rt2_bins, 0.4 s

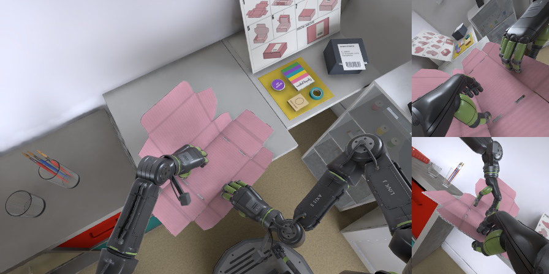R 393 -6 7, 46 20 -86, 82 26 50, 23, tips 17 31 126, 21 68 124, 4 71 123, -12 71 122, -27 73 109. L 527 48 41, 3 3 -100, -16 99 2, 50, tips 15 -14 124, 21 -80 125, 5 -79 125, -13 -80 121, -28 -82 109. Base. Camera 286 116 903, 34 -17 -92, -49 -87 -2

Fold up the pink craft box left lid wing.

0 121 115 129 131 115 147 255 127 116 129 128 124 131 128 119 128 128 114 128 128 112 128 128 128 108 128 128 128 123 128 128 128 128 128 128 128 128 128 128 128 128 128 128 128 128 128 128
